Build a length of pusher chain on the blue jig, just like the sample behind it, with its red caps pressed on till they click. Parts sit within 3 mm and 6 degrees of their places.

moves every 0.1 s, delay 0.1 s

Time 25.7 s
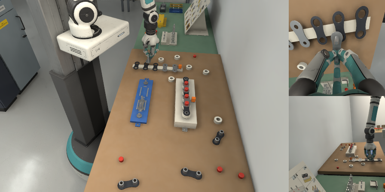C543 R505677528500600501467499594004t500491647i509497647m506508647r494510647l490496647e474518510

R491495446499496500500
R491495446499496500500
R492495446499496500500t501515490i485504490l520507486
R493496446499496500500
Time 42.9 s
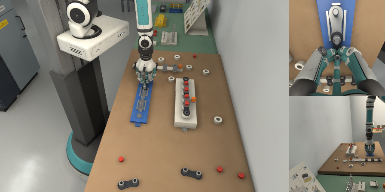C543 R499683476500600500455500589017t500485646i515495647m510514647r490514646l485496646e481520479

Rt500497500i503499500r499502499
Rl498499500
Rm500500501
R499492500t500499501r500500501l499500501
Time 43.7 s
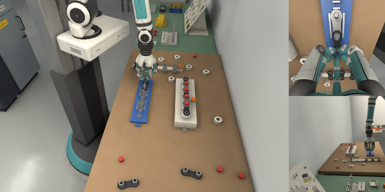C543 R499673475500600500456501590025t500479647i520494647m512517647r488517646l481494647e470512480

R496490467500509501500r499501500
R493497455500513500500
R493499448500515500500
R493499447500515500500
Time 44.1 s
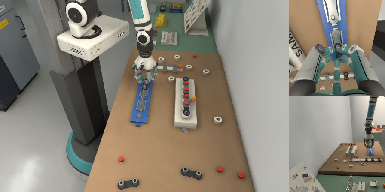C543 R497670457500600500473500596027t500479647i521493647m513517647r487518646l479493646e466511470

R493500447500515500500
R493500446499515500500
R493500446499515500500
R493499446499515500500
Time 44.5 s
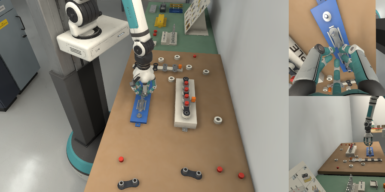C543 R495670437500600501492499600027t500479647i521493647m513517647r487518646l479493646e464513461

R493499447499515501500
R494500447499515501500
R494502447499515500500
R493503447499516500500
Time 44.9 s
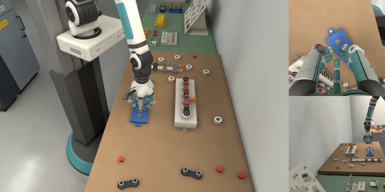C543 R493670413500600501515499599027t500479647i521493647m513517647r487518646l479493646e461517450

R493502447499516500500
R494502447499515500500
R494503448499515500500
R494503448499515500500
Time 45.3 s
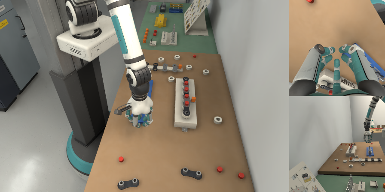C543 R491672390500600500538500593027t500479647i521493647m513517647r487518646l479493646e460523438

R494503448499515500500
R494503448500515500500
R494502448500515500500
R494502448499515500500
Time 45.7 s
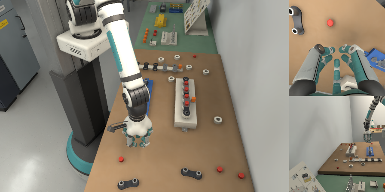C543 R489673367500600501558499582027t500479647i521493647m513517647r487518646l479493646e458532427

R494503448499514500500
R494503450499514500500
R495502454499513500500
R495501463499511500500
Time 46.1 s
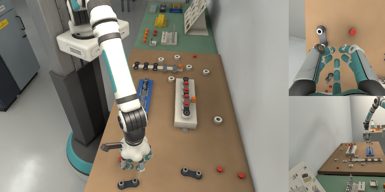C543 R487675344500600501574500567027t500479647i521493647m513517647r487518646l479493646e457545417

R497501473499508500500
R498500484499505500500
hold
hold
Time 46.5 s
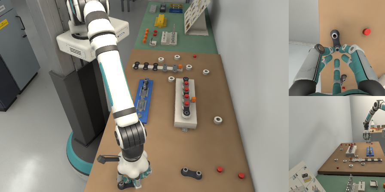C543 R486676333500600500581500559027t500479647i521493647m513517647r487518646l479493646e456554411

hold
hold
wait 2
R500498502
hold
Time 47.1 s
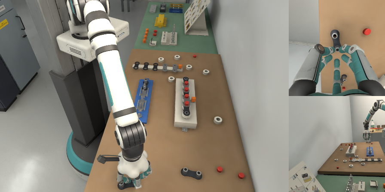C543 R486676334500600500581500559027t500479647i521493647m513517647r487518646l479493646e456554411

hold
hold
R500507502
R500515502
R500520502
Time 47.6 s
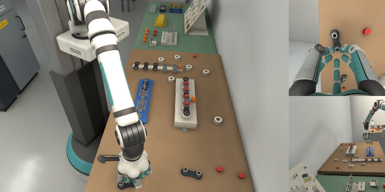C543 R486677334500600500581500559027t500479647i521493647m513517647r487518646l479493646e456555411

R500520502
R500517502
R499511501
R499504501
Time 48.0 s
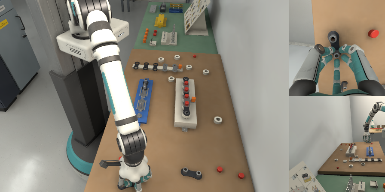C543 R487686334500600500581500559027t500479647i521493647m513517647r487518646l479493646e457561409

hold
R500499502t500502500i498500500m499498500r501499500l501501500
Rt500505500i495501500m497496500r503496500l504502500
Rt500505500m497496500
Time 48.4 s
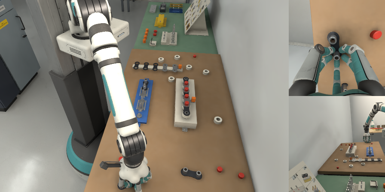C543 R486687334500600500581500559027t500479647i521493647m513517647r487518646l479493646e457561409

Rt500505500i500500499m496495500r503496500l505501500
Rt500505500i501500499m496495499r503496500l505501500
Rt500500499m496495500r500499500l500499500
Rt500502499i499500500m498498499r501497499l502501499
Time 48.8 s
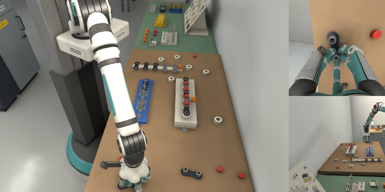C543 R487687334500600500581500559016t500484647i519494646m509512647r490514647l483495647e457561409

R499500501t500509495i489503495m494491493r507489493l512504493
Rt500517491i480506488m489484486r513482486l522507486
Rt500515492i483506490m489485488r511484488l520506488
Ri489504493m489486489r510485489l518505489
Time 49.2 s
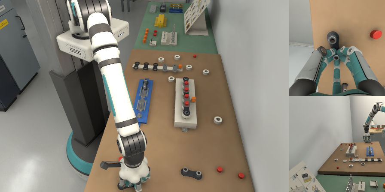C543 R487687334500600500581500559012t500485646i513496643m508510646r492512646l485496646e457561409

hold
Rm488487489
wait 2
R500490507500499499500
R501483515500496499500
R502481529500492500500t500515491i488504493r509484488l519505488
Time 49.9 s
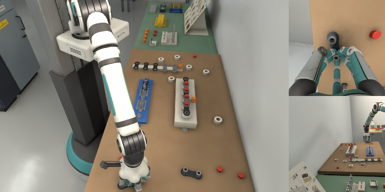C543 R487685336500600500580500560012t500486646i512496643m508510646r492512646l485496646e457556411

R503485543500487500500t500516490i486504491m486484486r511481486l522505486
R505488551500485500500t500518488i484505489m485482484r512480484l524506483
R505489553501484500500t500519488i483506489m484482484r513479484l525507483
R504490553501484500500
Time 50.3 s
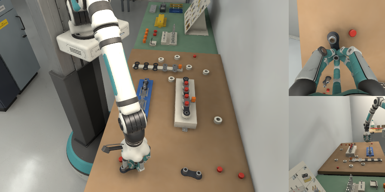C543 R488680352501600500569500572011t500486646i512496643m508510646r492511646l485495646e458544418

R504491553500484500500l525506483
R504491553500484500500
R504491553501485500500
R504491553501485500500
